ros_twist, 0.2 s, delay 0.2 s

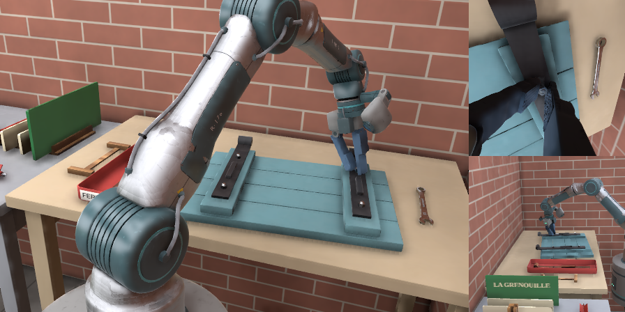R 577 -325 57, -15 -28 -95, -45 -83 32, 12. Base. Camera -460 -280 518, 88 23 -41, 27 -96 4

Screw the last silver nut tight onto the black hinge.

twist: {linear: {x: -0.006, y: 0.008, z: -0.001}, angular: {x: -0.01, y: 0.02, z: -1.81}}
gripper: {position: 0.011}
cmd_vel: {linear: {x: 0.000, y: 0.000}, angular: {z: 0.00}}
